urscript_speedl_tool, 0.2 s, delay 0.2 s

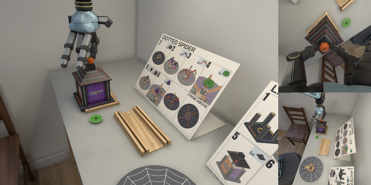R -193 273 721, -1 100 0, -24 0 -97, 39, tips 0 -32 176, 30 125 157, 0 30 178, -30 124 157. Base. Camera 479, 2 52 86, 100 -3 0

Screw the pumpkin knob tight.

speedl(in_tool([0.000, 0.000, 0.000, 0.00, 0.00, 0.00]), a=5)
rq_move(189)
set_thumb([0.000, 0.000, 0.000])
set_index([0.000, 0.000, 0.000])
set_middle([0.000, 0.000, 0.000])
set_ring([0.000, 0.000, 0.000])
set_base([0.000, 0.000, 0.00])
